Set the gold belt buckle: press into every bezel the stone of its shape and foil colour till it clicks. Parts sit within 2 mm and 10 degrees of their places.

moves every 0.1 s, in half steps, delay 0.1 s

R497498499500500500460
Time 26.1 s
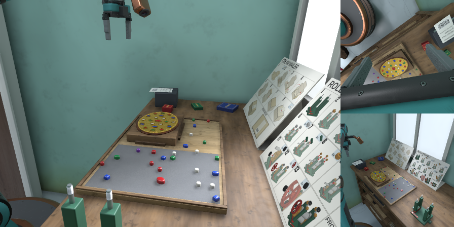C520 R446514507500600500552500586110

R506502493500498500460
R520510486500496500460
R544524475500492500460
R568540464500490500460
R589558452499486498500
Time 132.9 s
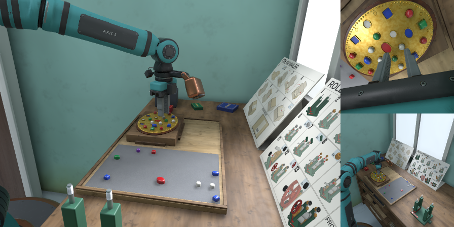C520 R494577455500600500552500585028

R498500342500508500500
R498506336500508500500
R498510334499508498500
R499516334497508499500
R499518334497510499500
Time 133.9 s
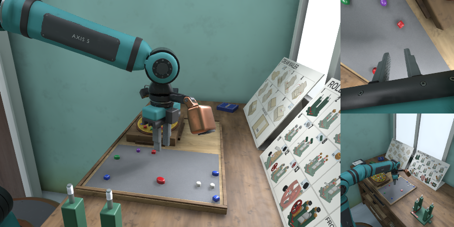C520 R494583395500600501561499579028

R498526370497506499500
R498524398
R499518434498504501500
hold
hold
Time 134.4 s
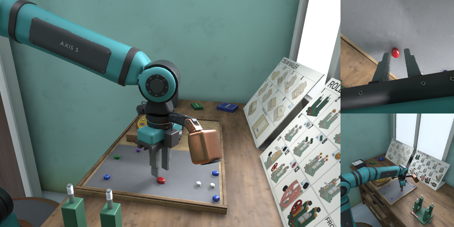C520 R494587377500600500564500577028

hold
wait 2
R497510499499498498500
R497522499
R497528499500496500500
R498524501500498500500
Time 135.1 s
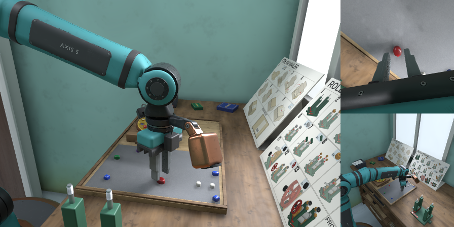C520 R494590376500600500563500577028

hold
hold
hold
R497498499500500500472
hold
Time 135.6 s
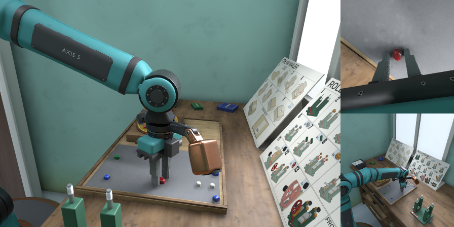C520 R494592376500600500563500578027

hold
hold
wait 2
R498484501
R498468505
R496450529500496500500
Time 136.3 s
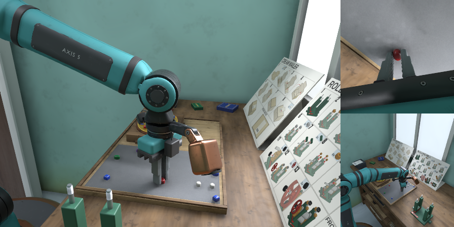C520 R494591376500600500563500578016

R493440562500492500500
R490440600500484500500
R488446626502480499500
R486454644502476499500
R486460651502474499500
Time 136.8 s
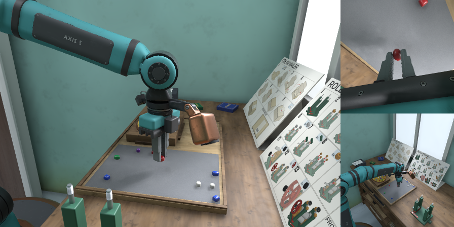C520 R493581393500600499556501583016

R486464655502472499500
R484468658502470499500
R484474658502470499500
R484478658502470499500
R485482659502472499500
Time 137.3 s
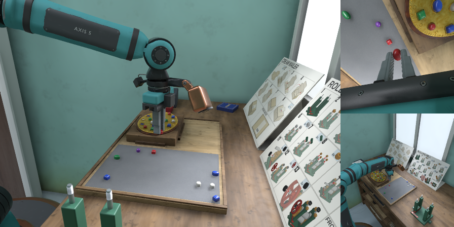C520 R491576422500600499539500592016

R485486659503472501500
R486494655503472501500
R486504644503474501500
R487516618502478499500
R491526589502482499500
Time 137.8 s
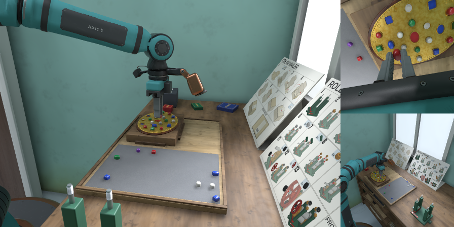C520 R489575449500600500523500597016

R493522554
hold
hold
R497502503500498500500
hold
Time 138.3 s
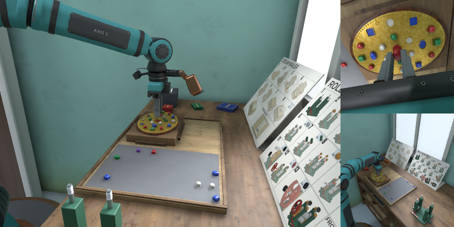C520 R489578456500600500518500598016

hold
R498508501500498500500
R497518499500496500500
R497522499
R497522499500496500500
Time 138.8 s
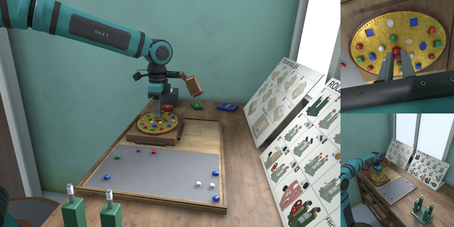C520 R489581456500600500516500599016

R497522499
R498522501
R498518501
hold
hold
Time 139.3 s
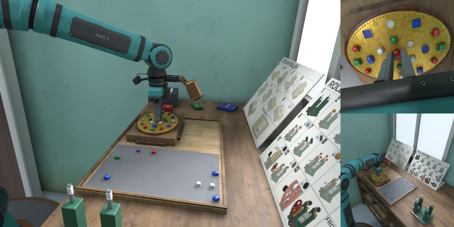C520 R489583456500600500515500599016

hold
R497506499
R497498499
R497496499
R497496499500500500510
R497496499500500500507
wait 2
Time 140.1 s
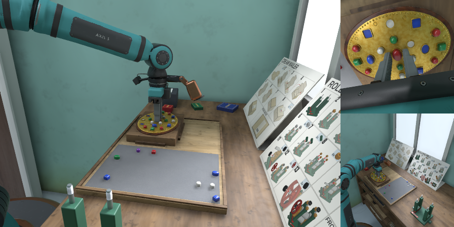C520 R489583456500600500515500599023

R496492501
R498482501
R496468495
R485458467500502500500
R473456433500506500500
R459464396500510500500
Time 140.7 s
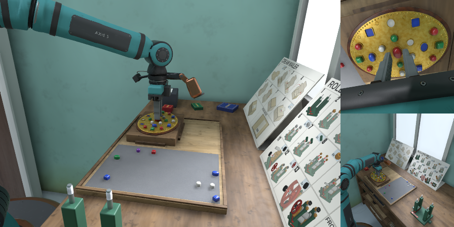C520 R488579455500600500515500599023

R450476372500512500500
R444488357500514500500
R441496349500514500500
R440502347500516500500
R440506345497516499500
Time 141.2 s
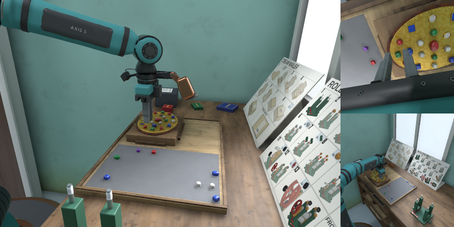C520 R479576431500600501523499597023

R440510347497518499500
R440514345497518499500
R440520347498518501500
R442524346498516501500
R445532354498516501500
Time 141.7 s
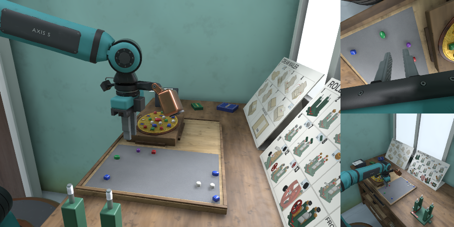C520 R469578403500600501534499594023

R449538363498514501500
R457544390498512501500
R467544418498510501500
R480536452
R488520474497504499500
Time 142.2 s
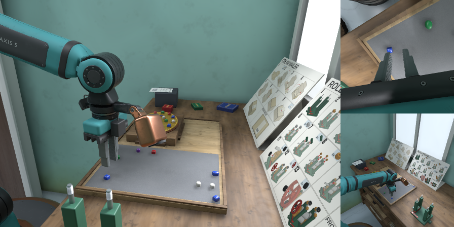C520 R460586381500600501542499591023

hold
R497502497
hold
hold
hold
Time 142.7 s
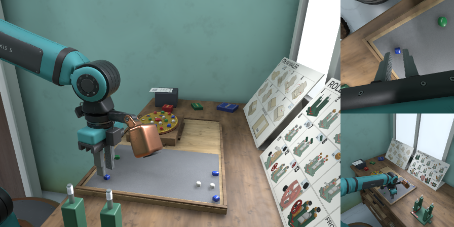C520 R459588379500600500543500590023

hold
hold
R501498502
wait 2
R499512503500502500500
R499524503
R499528503
R498522501500502500500
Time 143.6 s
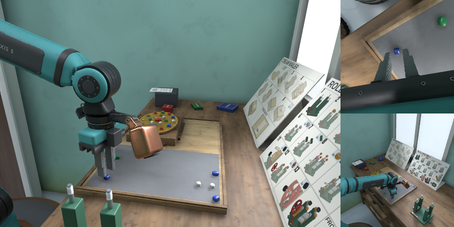C520 R460590379500600500544500590023

R498512501
hold
hold
R498500501500500500477
hold
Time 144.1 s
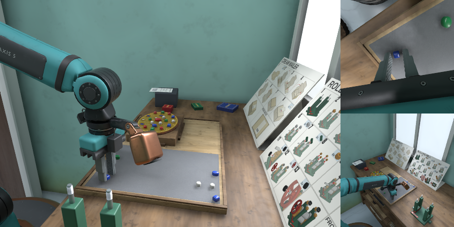C520 R460592379500600500544500590021

hold
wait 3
R498484501
R498468505
R505450530500498500500
R511438562500494500500
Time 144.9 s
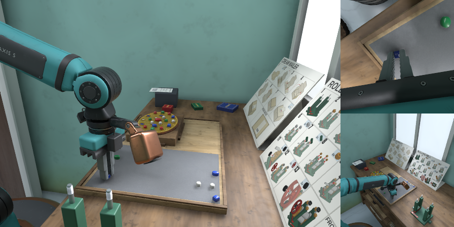C520 R460590380500600500544500590011

R520438599500490500500
R524442628500486500500
R529450645502484499500
R531456655502482499500
R532462659502482499500
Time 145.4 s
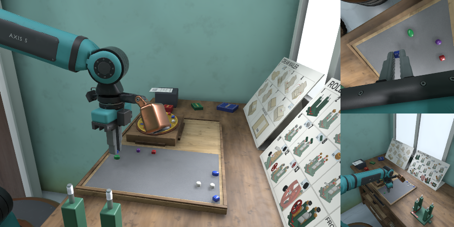C520 R464580399500600499538501593011

R531468661502482499500
R531474663503480501500
R531480661503480501500
R531490657503482501500
R528500650502482499500
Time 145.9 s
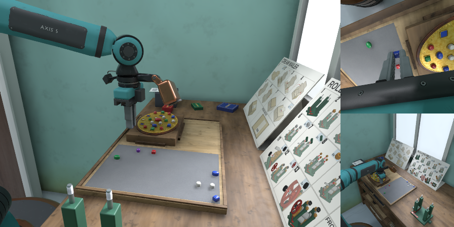C520 R471574428500600499526501597011

R522516622502486499500
R516526592502488499500
R510524554
hold
hold
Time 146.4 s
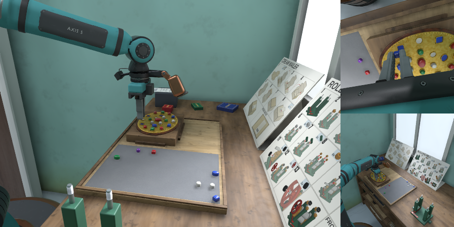C520 R475578447500600500518500598011

R499500503
hold
hold
R498508501
R497518499
R497524499
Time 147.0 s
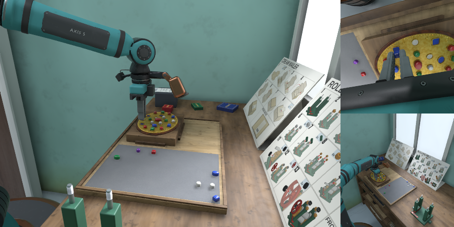C520 R475579448500600500518500598011

R497522499
R497522499
R498524501
R498518501
R498514501
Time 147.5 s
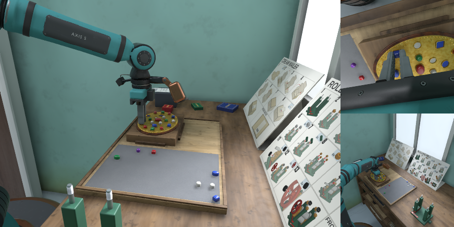C520 R475583448500600500518500598011

hold
hold
R498506501
R498498501
R498496501
R498496501500500500510
R498496501500500500506
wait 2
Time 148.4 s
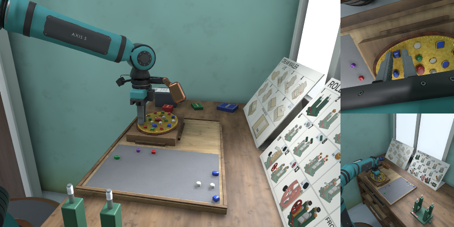C520 R475583448500600500518500598017

R497494499
R498482501
R500470496500500500505
R518468468500496500500
R537474433500492500500
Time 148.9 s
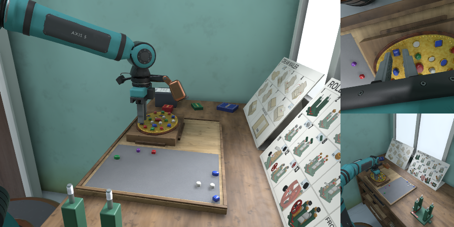C520 R475580448500600500517500598022

R558484397500486500500
R571494375500482500500
R577500364499476498500
R579504359499474498500
R581506356499472498500
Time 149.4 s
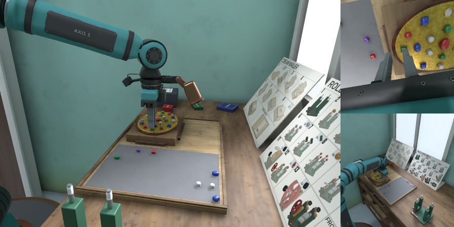C520 R488579426500600500506500600022

R582508354499472498500
R582512354499472498500
R582512354499472498500
R583514356497472499500
R583518356497472499500
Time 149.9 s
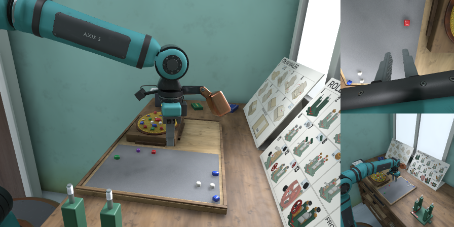C520 R503581400500600501488499599022

R580520361497474499500
R574524367500476500500
R561526389500480500500
R547528414500484500500
R527522447
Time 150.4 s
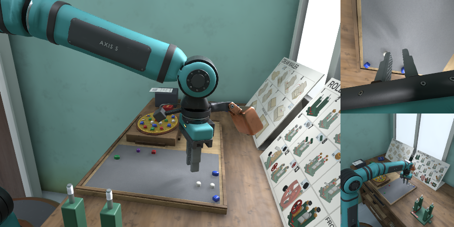C520 R516586377499600501474499596022

R513512472497494499500
R504504488
hold
hold
hold
R498510501
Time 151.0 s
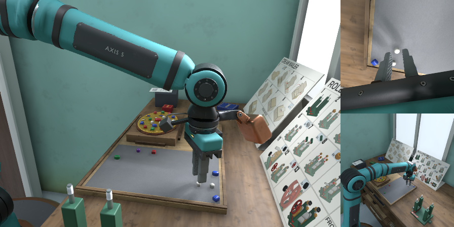C520 R518588373500600500471500596022

R497522499
R497528499
R497522499
hold
hold
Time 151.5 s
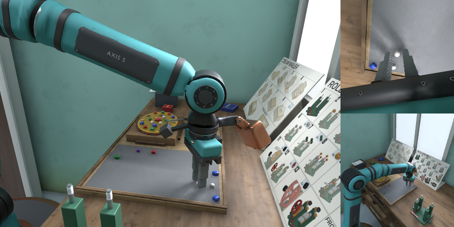C520 R518592373500600500471500596022

hold
R498498501502500499478
hold
R497498499
R497498499
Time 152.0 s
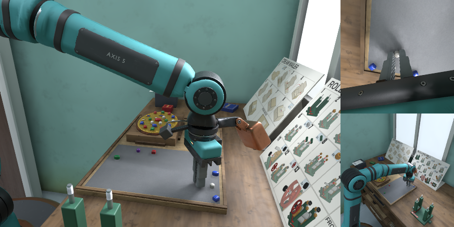C520 R518592373500600500471500596010

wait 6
R496484500
R493468503
R481452529500498500500
R467442559
R450444594500496500500
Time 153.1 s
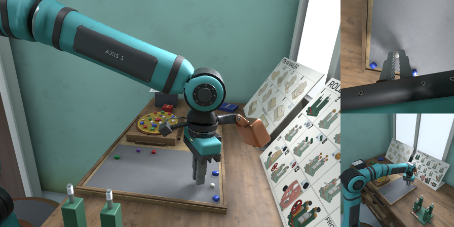C520 R517588375500600500471500596010

R437448618
R428456634500496500500
R425462641500496500500
R424466644500494500500
R422470645
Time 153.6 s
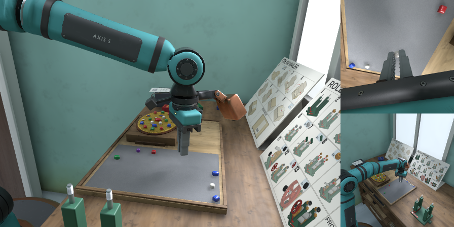C520 R506580397500600499469501595010

R422474645502494499500
R422476645
R422480645502494499500
R423480647
R421486647503494501500
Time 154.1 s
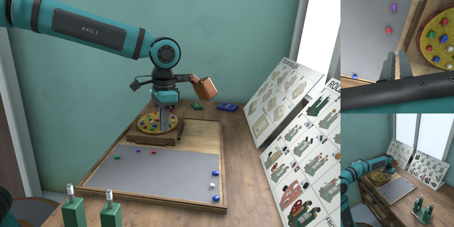C520 R493575424501600499465501594010

R421490647
R423498642503494501500
R428506634
R441516610
R454524583501496502500
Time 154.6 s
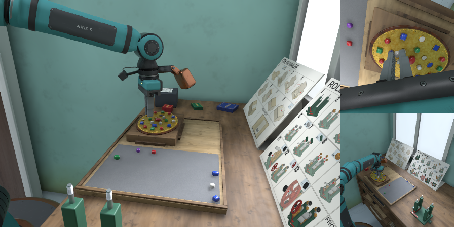C520 R479575450500600500462501593010

R470522552
hold
R493506509502500499500
hold
hold
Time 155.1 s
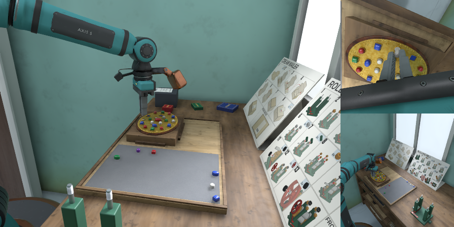C520 R475578459500600500461500592010

hold
R498508501
R496518501
R496522501
R498522501
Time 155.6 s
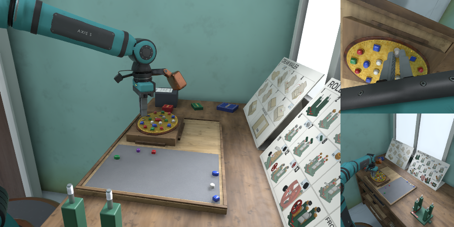C520 R475580459500600500461500592010

R497522499
R497524499
R497518499
hold
hold
